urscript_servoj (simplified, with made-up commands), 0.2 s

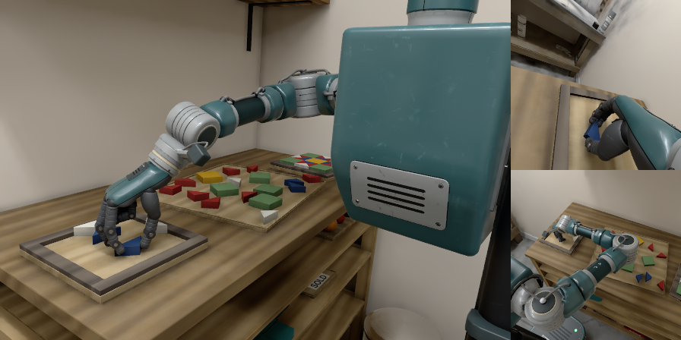R joints 86 16 -99 107 62 -47 34, 434 183 35, 1 3 -100, 39 92 3, 26, tips 15 25 124, 24 65 125, 6 67 125, -10 41 61, -21 40 55. Torso joints 646. Base. Camera -108 495 330, 64 -73 -26, -74 -67 5
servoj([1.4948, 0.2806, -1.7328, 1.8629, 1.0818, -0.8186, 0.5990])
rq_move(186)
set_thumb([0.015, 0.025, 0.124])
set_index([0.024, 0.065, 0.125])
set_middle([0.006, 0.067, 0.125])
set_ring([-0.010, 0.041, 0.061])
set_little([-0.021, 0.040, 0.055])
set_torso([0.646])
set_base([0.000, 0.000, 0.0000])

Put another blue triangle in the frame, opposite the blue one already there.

servoj([1.4930, 0.2801, -1.7347, 1.8605, 1.0830, -0.8159, 0.5943])
set_thumb([0.015, 0.024, 0.124])
set_index([0.024, 0.066, 0.125])
set_middle([0.006, 0.068, 0.125])
set_base([0.000, 0.000, 0.0002])
